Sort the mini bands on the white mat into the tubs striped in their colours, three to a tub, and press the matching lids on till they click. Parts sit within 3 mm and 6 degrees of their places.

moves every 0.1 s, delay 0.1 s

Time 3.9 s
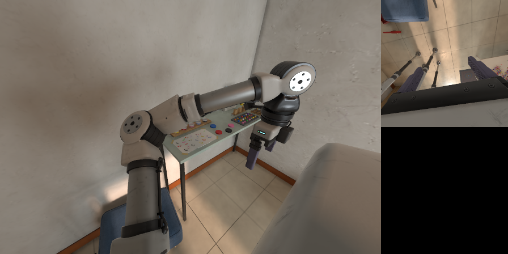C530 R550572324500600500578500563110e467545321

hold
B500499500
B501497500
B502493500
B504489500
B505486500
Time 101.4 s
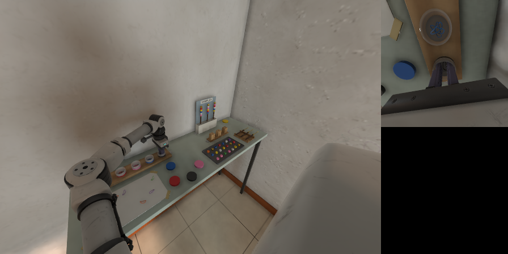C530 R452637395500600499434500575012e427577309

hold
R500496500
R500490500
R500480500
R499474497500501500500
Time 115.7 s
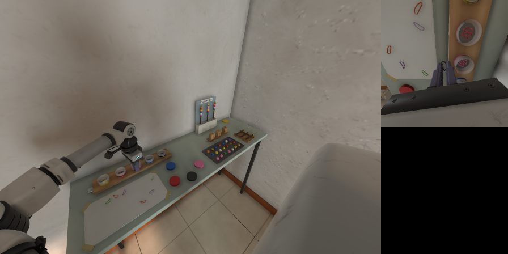C530 R430628362500600499428501569009e403571274

R523499534500536500500
R523500534501535500500
R524499533501535500500
R523498533501536500500
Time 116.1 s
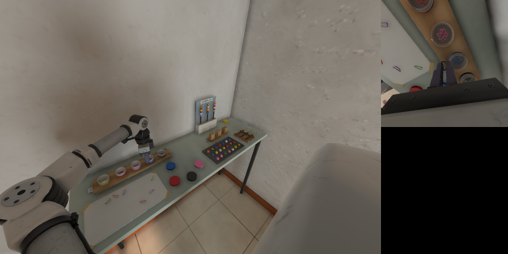C530 R440627376500600499472501596009e411572289

R523499533500534500500
R522499532500529500500
R520500527500524500500
R515501521501519500500
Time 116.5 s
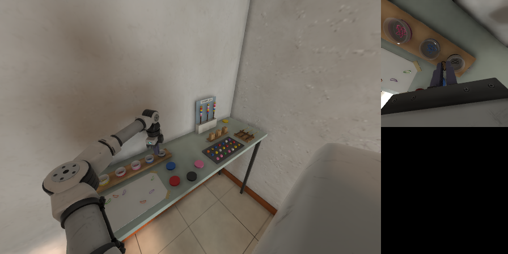C530 R449627390500600499518501598009e421573303

R509504514501512500500
R504507506
R501511501500501501497
R499515500500500500497
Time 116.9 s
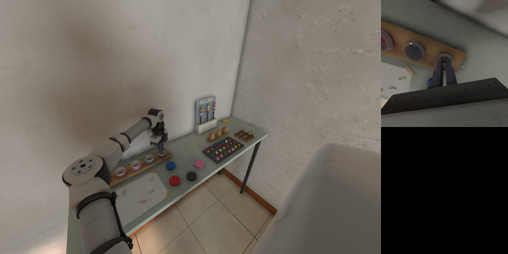C530 R453629395500600499532501595009e427574309

R500515500500500500497
R500511500
R500505500
hold
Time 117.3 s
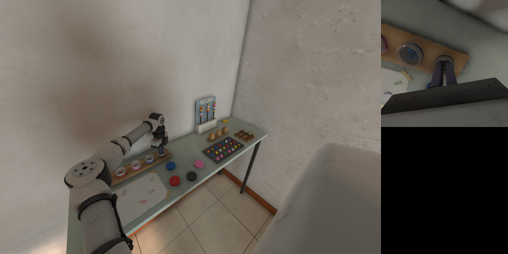C530 R452634395500600499532501595009e427577309

hold
hold
R500500500
hold
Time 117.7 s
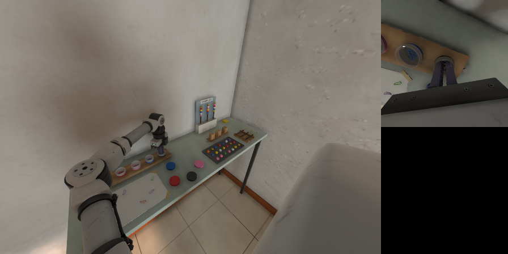C530 R452635395500600499532501595009e427577309

hold
R500500500500500500510
R500500500500500500504
hold
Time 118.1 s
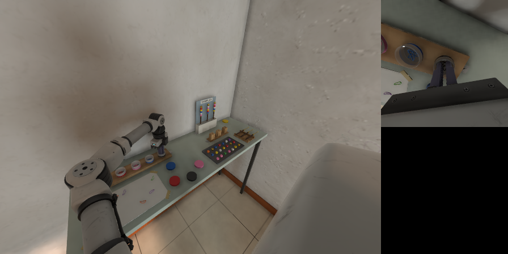C530 R452635395500600499532501595009e427577309

hold
R500500500500500500493
hold
R500500500500500500503
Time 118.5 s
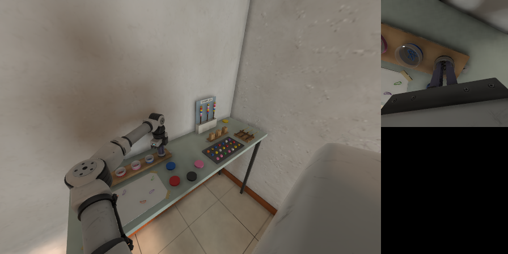C530 R452635395500600499532501595009e427577309

hold
hold
hold
hold
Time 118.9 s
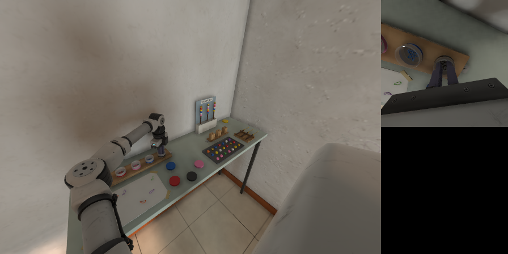C530 R452635395500600499532501595012e427577309

hold
R500497500
R500492500
R500484500
